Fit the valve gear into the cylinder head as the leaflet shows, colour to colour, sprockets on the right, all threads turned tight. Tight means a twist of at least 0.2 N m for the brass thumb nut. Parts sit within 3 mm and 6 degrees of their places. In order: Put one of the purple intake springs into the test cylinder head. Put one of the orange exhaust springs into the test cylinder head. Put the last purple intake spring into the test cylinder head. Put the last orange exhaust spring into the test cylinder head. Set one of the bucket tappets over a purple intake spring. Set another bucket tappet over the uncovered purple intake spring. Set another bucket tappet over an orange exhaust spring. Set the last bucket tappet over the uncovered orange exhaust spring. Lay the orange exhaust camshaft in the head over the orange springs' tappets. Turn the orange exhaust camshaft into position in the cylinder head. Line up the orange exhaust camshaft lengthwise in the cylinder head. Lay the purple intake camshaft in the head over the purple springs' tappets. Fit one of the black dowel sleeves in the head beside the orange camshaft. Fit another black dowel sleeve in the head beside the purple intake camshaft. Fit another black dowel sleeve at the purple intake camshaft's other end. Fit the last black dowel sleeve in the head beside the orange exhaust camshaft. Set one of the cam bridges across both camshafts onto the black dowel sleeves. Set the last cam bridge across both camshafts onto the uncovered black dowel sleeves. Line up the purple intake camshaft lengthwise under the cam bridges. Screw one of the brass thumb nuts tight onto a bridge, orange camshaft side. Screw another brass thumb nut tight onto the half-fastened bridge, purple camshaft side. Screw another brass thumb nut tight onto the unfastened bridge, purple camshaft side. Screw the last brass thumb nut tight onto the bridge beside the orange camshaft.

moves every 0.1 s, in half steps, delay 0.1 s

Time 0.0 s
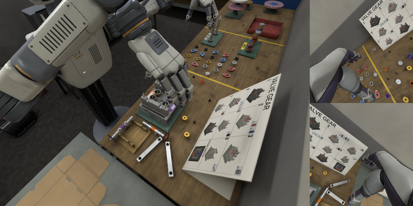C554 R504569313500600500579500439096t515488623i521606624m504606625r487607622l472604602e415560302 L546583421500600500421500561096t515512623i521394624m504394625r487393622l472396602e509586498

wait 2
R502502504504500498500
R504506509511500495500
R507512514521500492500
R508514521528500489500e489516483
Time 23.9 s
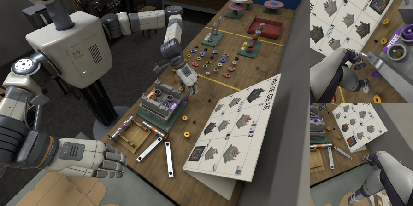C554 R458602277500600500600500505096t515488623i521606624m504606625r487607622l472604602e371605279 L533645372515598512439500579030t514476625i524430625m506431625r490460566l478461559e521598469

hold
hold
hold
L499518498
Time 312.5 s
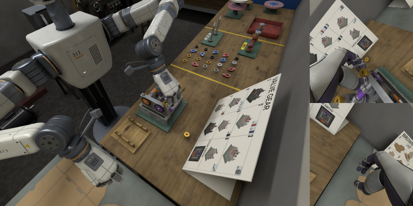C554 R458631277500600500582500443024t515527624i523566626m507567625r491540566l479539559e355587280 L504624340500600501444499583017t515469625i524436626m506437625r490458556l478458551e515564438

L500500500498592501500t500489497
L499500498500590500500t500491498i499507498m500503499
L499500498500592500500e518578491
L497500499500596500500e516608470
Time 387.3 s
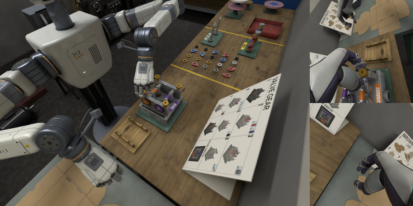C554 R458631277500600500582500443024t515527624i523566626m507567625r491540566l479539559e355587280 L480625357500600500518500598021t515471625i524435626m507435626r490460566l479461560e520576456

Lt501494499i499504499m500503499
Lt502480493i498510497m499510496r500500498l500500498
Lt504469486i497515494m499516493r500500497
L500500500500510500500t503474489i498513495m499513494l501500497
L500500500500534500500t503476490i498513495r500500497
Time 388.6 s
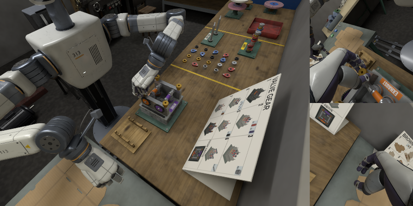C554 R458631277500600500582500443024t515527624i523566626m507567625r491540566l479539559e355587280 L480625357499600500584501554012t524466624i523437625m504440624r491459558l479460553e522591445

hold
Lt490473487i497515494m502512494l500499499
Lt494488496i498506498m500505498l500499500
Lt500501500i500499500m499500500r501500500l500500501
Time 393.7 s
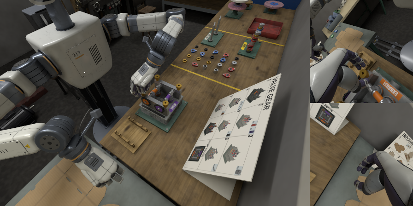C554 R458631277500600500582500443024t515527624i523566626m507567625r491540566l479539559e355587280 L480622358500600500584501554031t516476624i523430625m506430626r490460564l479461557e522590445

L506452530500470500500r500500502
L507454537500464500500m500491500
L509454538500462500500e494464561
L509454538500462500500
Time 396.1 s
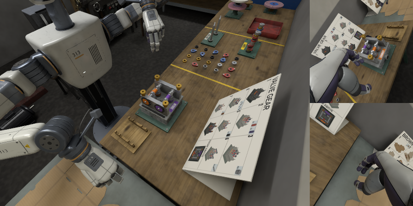C554 R458631277500600500582500443024t515527624i523566626m507567625r491540566l479539559e355587280 L491599406500600500468500595060t515491624i523415625m506415625r490460566l478461559e504582503

hold
hold
hold
hold
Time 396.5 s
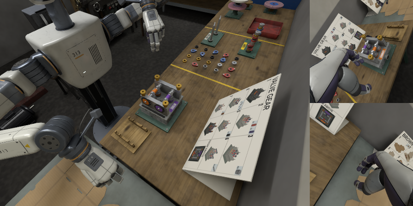C554 R458631277500600500582500443024t515527624i523566626m507567625r491540566l479539559e355587280 L492599406500600500469501595060t515491624i523415625m506415625r490460566l478461559e505582503

hold
hold
hold
hold
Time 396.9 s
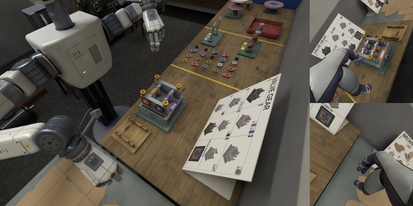C554 R458631277500600500582500443024t515527624i523566626m507567625r491540566l479539559e355587280 L492599406500600500469500595060t515491624i523415625m506415625r490460566l478461559e505582503

done
